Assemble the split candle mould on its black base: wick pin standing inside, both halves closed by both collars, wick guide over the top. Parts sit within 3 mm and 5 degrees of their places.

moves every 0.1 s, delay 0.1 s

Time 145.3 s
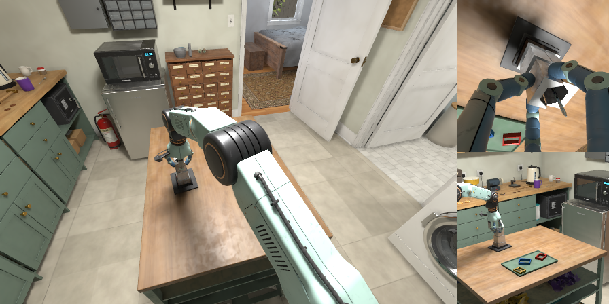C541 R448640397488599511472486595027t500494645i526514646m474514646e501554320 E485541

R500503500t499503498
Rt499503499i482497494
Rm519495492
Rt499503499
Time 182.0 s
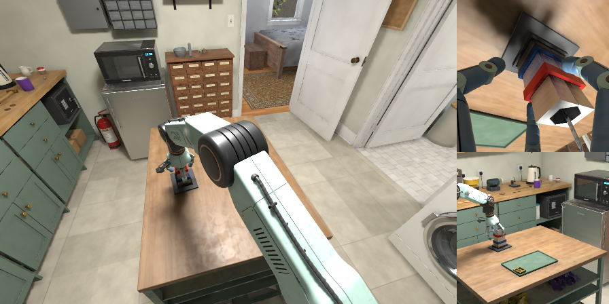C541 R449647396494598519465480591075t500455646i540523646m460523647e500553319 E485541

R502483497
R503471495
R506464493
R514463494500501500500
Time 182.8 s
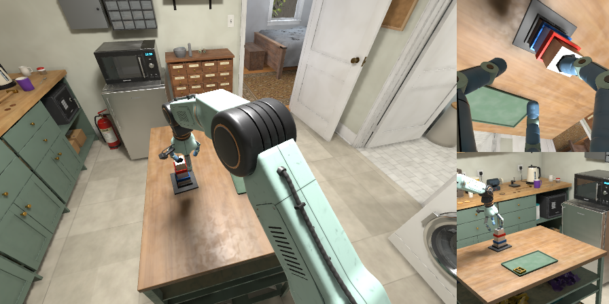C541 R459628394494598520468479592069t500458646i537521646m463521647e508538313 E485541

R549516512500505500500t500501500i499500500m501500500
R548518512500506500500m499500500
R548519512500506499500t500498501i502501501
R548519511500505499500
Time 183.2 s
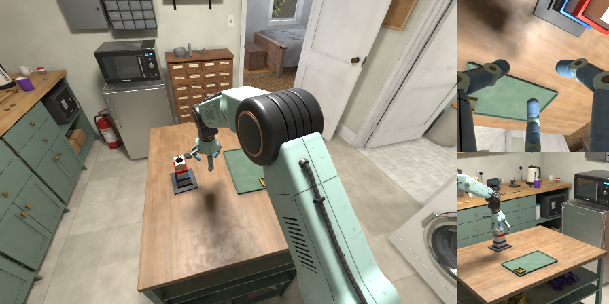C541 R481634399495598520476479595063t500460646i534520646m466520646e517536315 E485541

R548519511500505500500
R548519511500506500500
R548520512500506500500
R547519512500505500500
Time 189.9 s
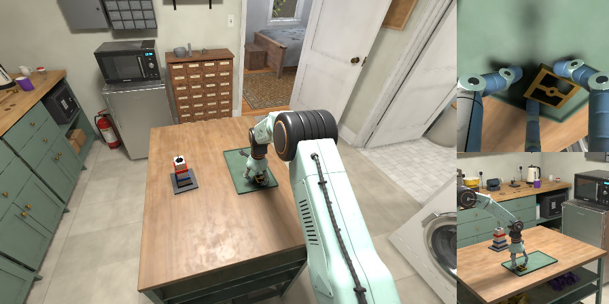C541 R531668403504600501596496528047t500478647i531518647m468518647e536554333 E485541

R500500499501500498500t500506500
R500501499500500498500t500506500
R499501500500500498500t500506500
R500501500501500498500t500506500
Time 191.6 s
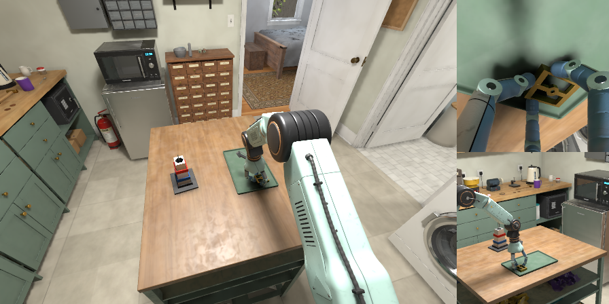C541 R531668403514599504595486528032t500495645i529516646m470516646e533553332 E485541

R500481500
R500483499
R500489500
R500496500
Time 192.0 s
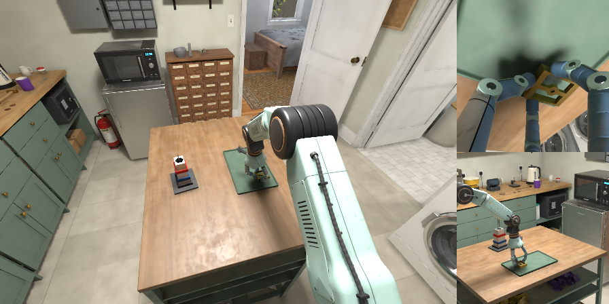C541 R531661403514599504595486528032t500495645i529516646m470516646e533549330 E485541

hold
hold
R494496499500497500500
R486492499500493500500t500508496i482493494
R477487498500487499500
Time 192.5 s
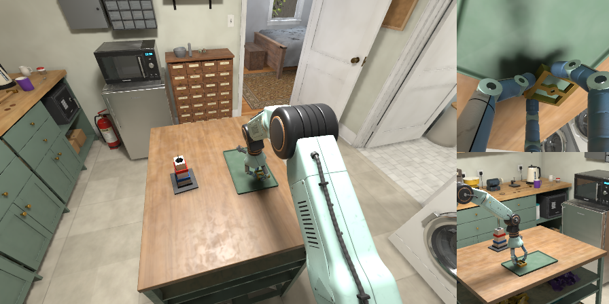C541 R530660403513599504595486529032t500495645i529516646m470516646e533549329 E485541

R470484497500483499500
R462480496500479500500
R457477496500476500500m518493494
R455475496500474500500
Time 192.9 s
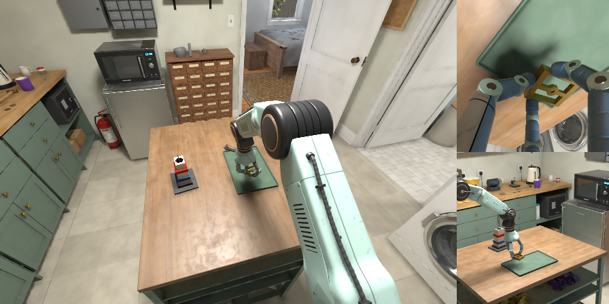C541 R518654402513599508585485551032t500495645i529516646m470516646e527545326 E485541

R455476496500474500500
R456476496501475500500
R456476496501475500500
R455475496500475500500
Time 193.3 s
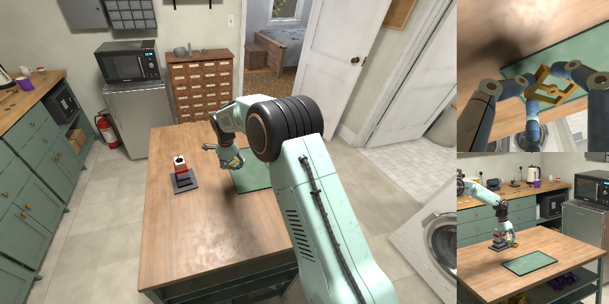C541 R498643400509599513559484579032t500495645i529516646m470516646e520541320 E485541

R455476496500475500500
R456477496500475500500
R456476496501475500500
R455476496501474501500t500507497i482493494m519494494
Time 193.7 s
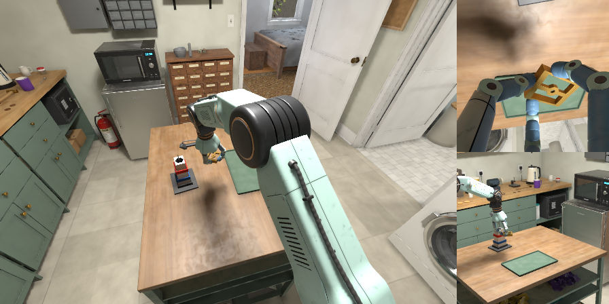C541 R478632399504599516525484596032t500495645i529516646m470516646e513540317 E485541

R456476497500475501500
R459478497500477501500
R463481497501478500500
R471491497501482500500
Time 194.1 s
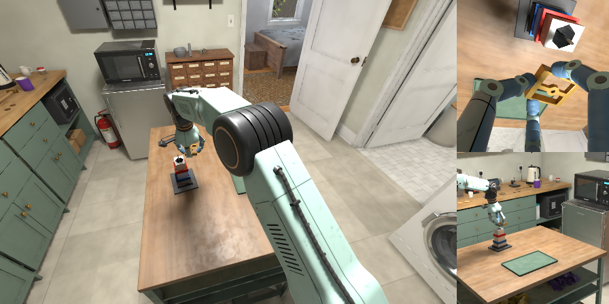C541 R459622398498599517488483598032t500495645i529516646m470517646e506543315 E485541

R478502498500486501500
R487511499500492501500
R495513501500496500500
R500509500500498500500t500506496i481494493m519493493
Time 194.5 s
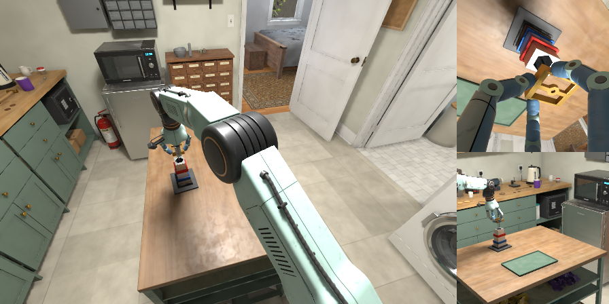C541 R449622397494598516467483593032t500495645i529516646m470517646e502547316 E485541

hold
hold
hold
hold
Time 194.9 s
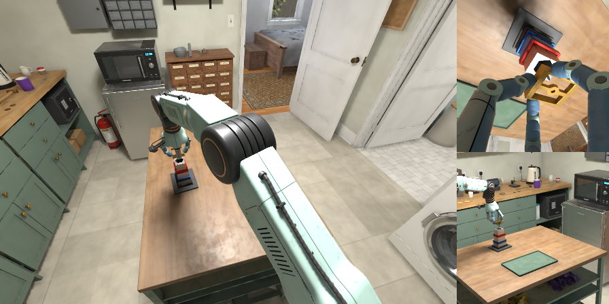C541 R449624397494598516466483592032t500495645i529516646m470517646e502548316 E485541

R499504500501500501500
R499509500
R499510500501501500500t500505498m519492493
R499509501501501500500
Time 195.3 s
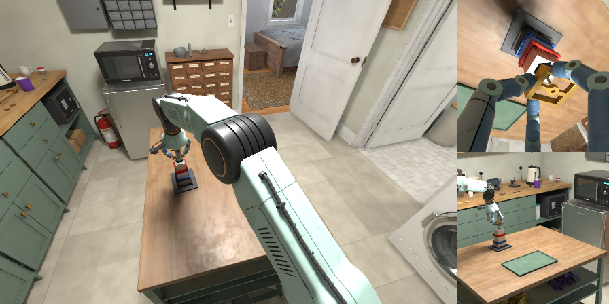C541 R448627397493598517466482592032t500495645i529516646m470517646e502548316 E485541

R499508501
R501508500
R501510500
R501512500
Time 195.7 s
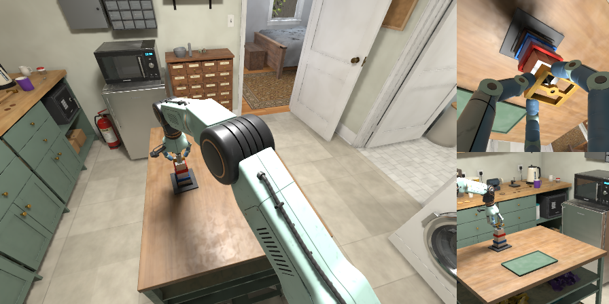C541 R448631397493598518467481592032t500495645i529516646m470516646e501549317 E485541

R501512500
R500510500
R500508500
R500506500
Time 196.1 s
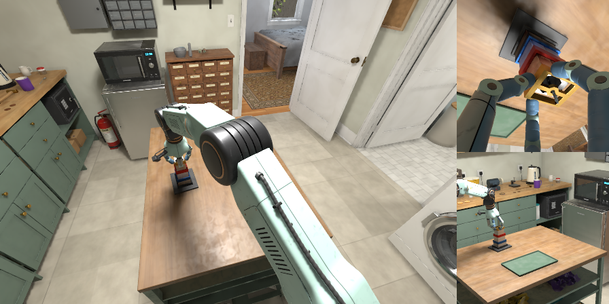C541 R448636397493598518467481592032t500495645i529516646m470516646e501550317 E485541

R500504500
hold
hold
Rt500504498i486495496m515495495
Rt500501499i495499499m505498499
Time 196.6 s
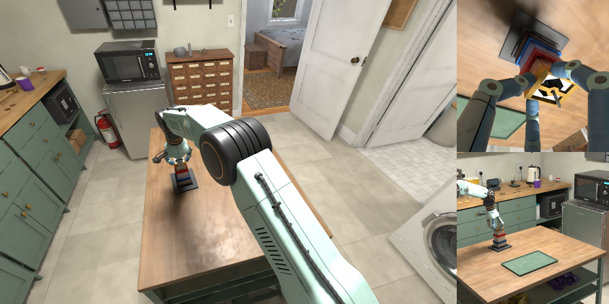C541 R448637397493598518466481592032t500495645i529516646m470516646e501551318 E485541

Rt500499500i501501500m499500500
Rt500497500i503502500m497501500
Rt500495500i504502500m496502500
Rt500474500i514509500m486509500
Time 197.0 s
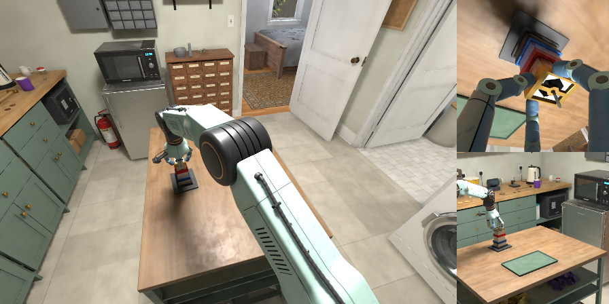C541 R448637397493598518466481592036t500493645i531517647m468517646e501551318 E485541

Rt500471501i515509500m485510500
Rt500473501i508505500m491506500
Ri499500500m500501500
Ri494497500m506497500
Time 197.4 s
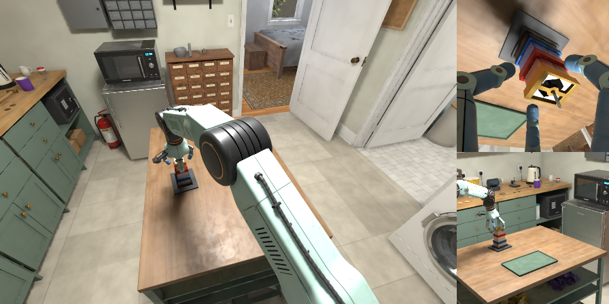C541 R448637397493598518467481592076t500465646i544525647m455526646e501551318 E485541

Ri493496500m508496500
Rm507496500
hold
hold
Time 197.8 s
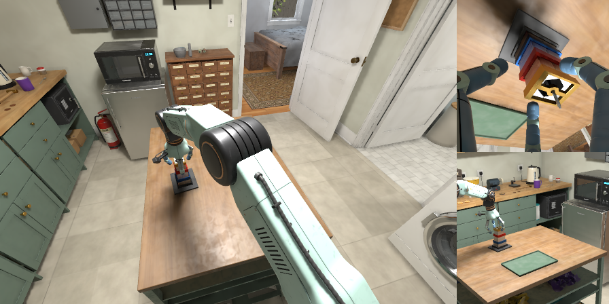C541 R448637397493598518467481592070t500458647i537522647m462522647e501551318 E485541

hold
hold
R500493500t500488500i510506500m490506500
R500484500t500482500i516509500m484509500
R500473500t500484500
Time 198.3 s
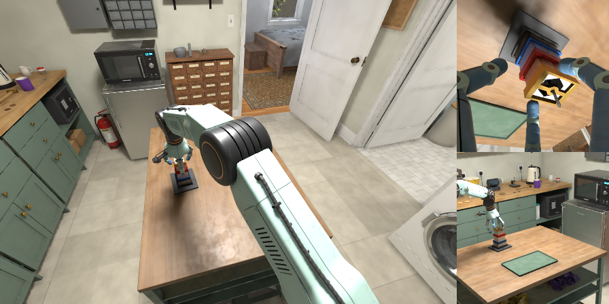C541 R448636397493598518467481592072t500456647i538522647m462522647e501550317 E485541

R502465500
R509461501
R519464502
R533473503
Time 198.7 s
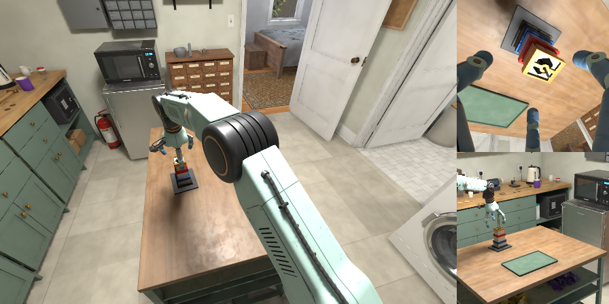C541 R450622397493598518467481592103t500440647i552530647m448530647e503545315 E485541

R543483503
R544488503
R539490502
R530493502
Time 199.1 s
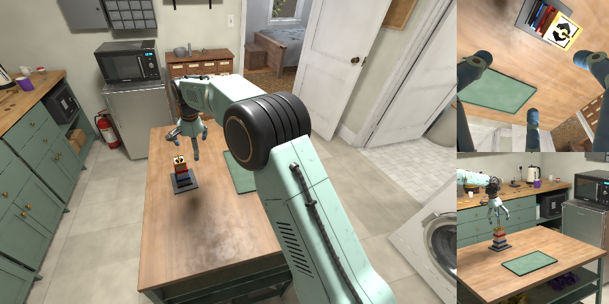C541 R466613398493598518467481592104t500440647i552530647m448530647e512536312 E485541

R520496502
R509499501
hold
R500499500
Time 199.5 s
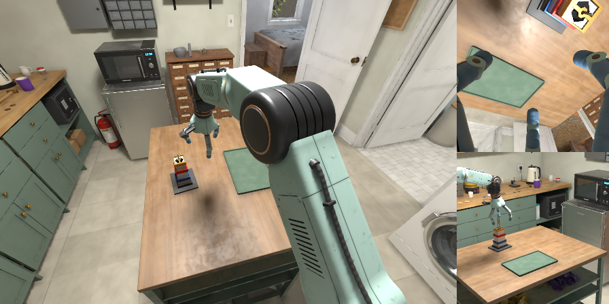C541 R476611399493598518466481592104t500440647i552530647m448530647e517532311 E485541

hold
hold
hold
hold
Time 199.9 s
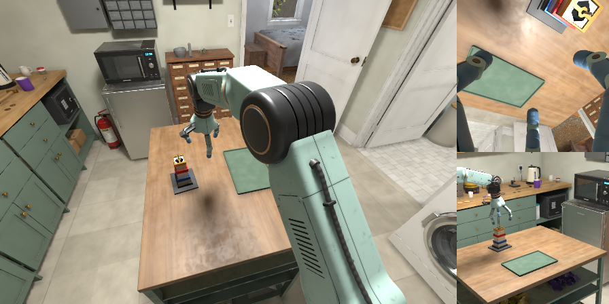C541 R476611399493598518467481592104t500440647i552530647m448530647e517532311 E485541

hold
hold
hold
hold
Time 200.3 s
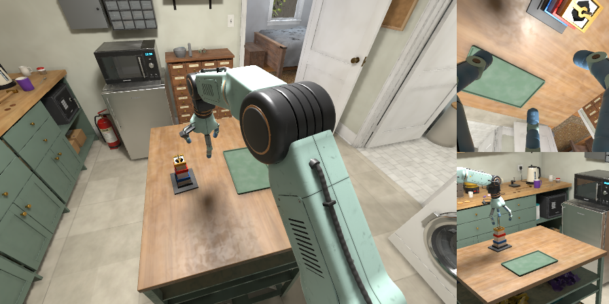C541 R476611399493598518467481592104t500440647i552530647m448530647e517532311 E485541

hold
hold
hold
hold
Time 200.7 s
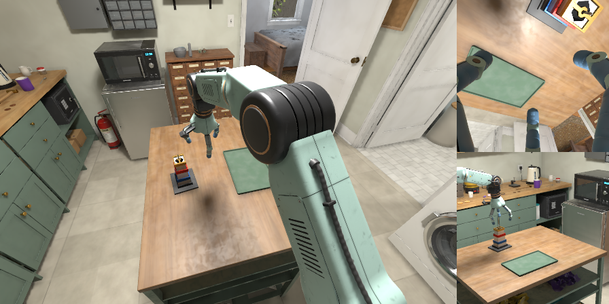C541 R476611399493598518467481592104t500440647i552530647m448530647e517532311 E485541

done
